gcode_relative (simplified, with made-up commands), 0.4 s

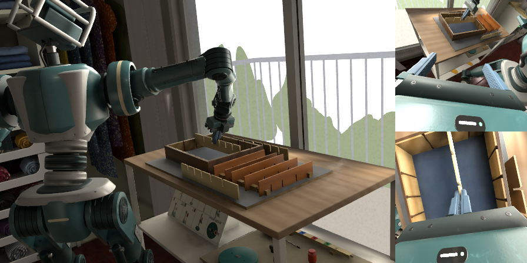R 316 -493 83, 42 27 -87, 54 -84 0, 2. L 363 66 270, -10 -86 -50, -99 8 7, 110. Base. Camera -1193 -496 479, 97 5 -23, 2 -99 -11

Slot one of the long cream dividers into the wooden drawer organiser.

T1 G91 G1 X0.1 Y-0.1 Z-23.2 A0.0 B0.0 C0.0 S0.4
